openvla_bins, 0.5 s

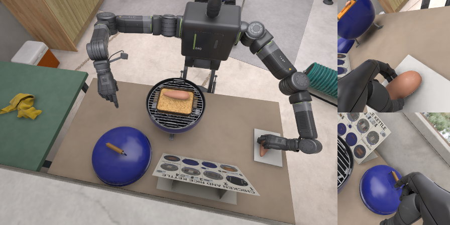R -254 -74 799, 3 45 89, 15 88 -45, 57, tips 15 -2 124, 15 96 126, 7 44 74, -10 40 66, -22 39 59. L 563 181 952, 1 44 90, 87 44 -22, 44, tips 15 -17 124, 24 -77 125, 6 -75 125, -10 -40 61, -21 -40 55. Base. Camera 973, -3 -45 -89

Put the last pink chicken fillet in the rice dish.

128 128 128 128 128 128 152 128 128 128 128 128 128 128 128 128 128 128 128 128 128 128 123 121 116 127 127 126 77 128 127 128 128 128 128 128 128 128 128 128 126 127 127 126 128 128 128
